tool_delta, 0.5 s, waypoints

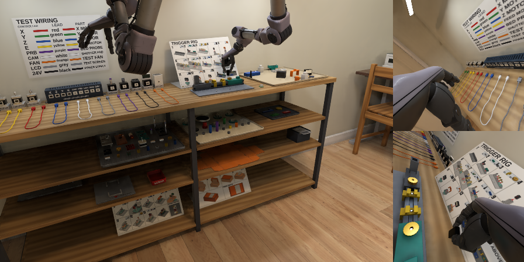R 180 304 1633, 0 100 0, -92 0 40, 3, tips 13 32 124, 21 57 125, 5 44 69, -11 40 61, -27 38 55. L -418 96 1148, -25 97 -4, 97 25 -6, 96, tips 15 12 123, 26 -105 124, 5 -106 125, -16 -106 122, -40 -102 103. Base. Camera 1236, -2 39 92, 100 5 0

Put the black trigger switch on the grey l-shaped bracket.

R505511444499501540497t505521493i498481492m500500496r500501496l500500498 L500500500500500500500 B500500500
